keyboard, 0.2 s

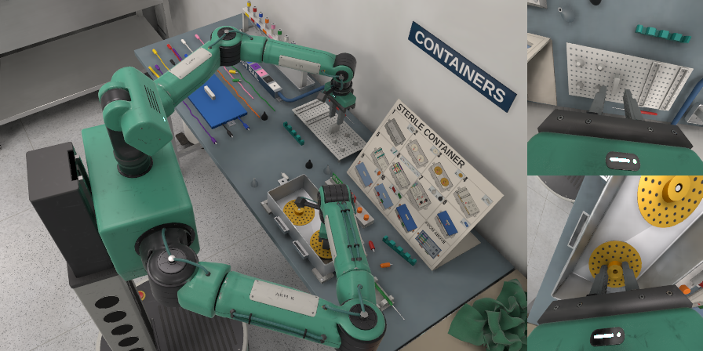R 187 1235 768, 1 100 0, 23 -1 97, 27. L 250 1178 1223, 0 100 -1, -53 1 85, 32. Base. Camera 1274, 0 77 63, 100 0 0

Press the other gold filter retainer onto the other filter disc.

R> f10 x27
